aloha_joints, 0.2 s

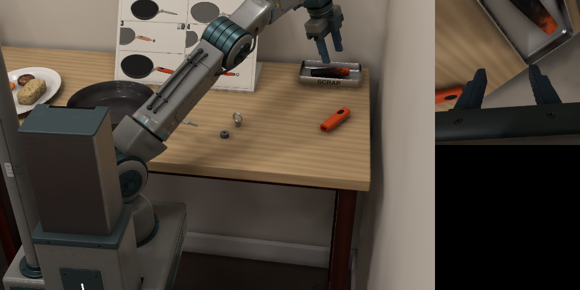R joints 46 52 25 37 -33 82 95, 598 -474 976, 4 -29 -96, 81 -54 20, 53. Torso joints 380. Base. Camera -997 -391 1723, 82 13 -55, 13 -99 -3
[0.795, 0.915, 0.428, 0.645, -0.568, 1.434, 1.650, 0.48, 0.380, 0.000, 0.000, 0.000]

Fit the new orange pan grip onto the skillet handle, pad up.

[0.812, 0.924, 0.365, 0.589, -0.498, 1.569, 1.942, 0.48, 0.380, 0.000, 0.000, 0.000]
